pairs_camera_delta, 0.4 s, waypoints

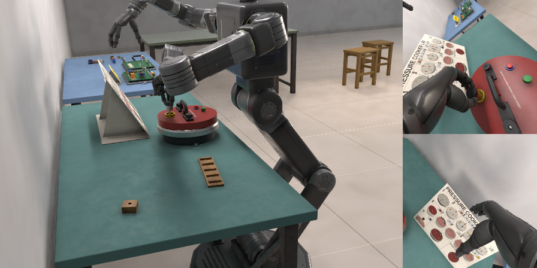R -305 -375 1821, 5 94 34, -81 23 -53, 96, tips 15 -12 123, 21 106 124, 4 106 125, -13 107 122, -28 104 102. L -125 -125 1711, 5 94 33, 45 28 -85, 23, tips 15 -26 124, 24 -64 125, 6 -65 125, -10 -43 56, -22 -42 51. Base. Camera 609, -5 -94 -34

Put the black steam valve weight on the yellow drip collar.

R: position x=+0 y=+0 z=+0 rotation rx=+0.0 ry=+0.0 rz=+0.1 thumb thumb_x=+0 thumb_y=+0 thumb_z=+0 index index_x=+0 index_y=+0 index_z=+0 middle middle_x=+0 middle_y=+0 middle_z=+0 ring ring_x=+0 ring_y=+0 ring_z=+0 little little_x=+0 little_y=+0 little_z=+0 | L: position x=+1 y=+5 z=+2 grip=-15 thumb thumb_x=+1 thumb_y=-17 thumb_z=-5 index index_x=-1 index_y=+8 index_z=-2 middle middle_x=+0 middle_y=+8 middle_z=-3 ring ring_x=+0 ring_y=+1 ring_z=+0 little little_x=+0 little_y=+0 little_z=+0 | base forward=+0 left=+0 turn_left=+0.0
